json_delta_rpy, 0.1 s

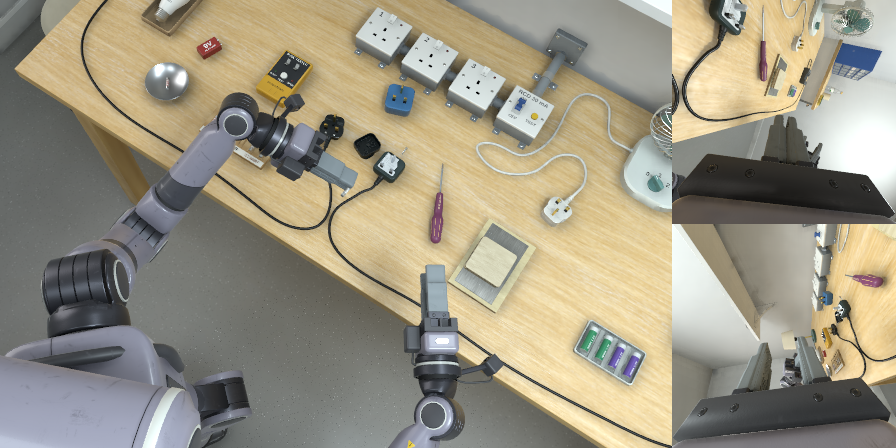R 534 204 218, 20 98 0, -1 0 -100, 38. L 447 409 171, 77 -49 -41, 39 -16 91, 5. Camera 292 -45 1248, 10 33 -94, 98 -21 4

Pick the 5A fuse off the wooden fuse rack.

{"left": {"position": {"x": 7.2, "y": -11.9, "z": 4.8}, "rotation": {"roll": -1.4, "pitch": -2.7, "yaw": -1.8}, "grip": 0.00}}
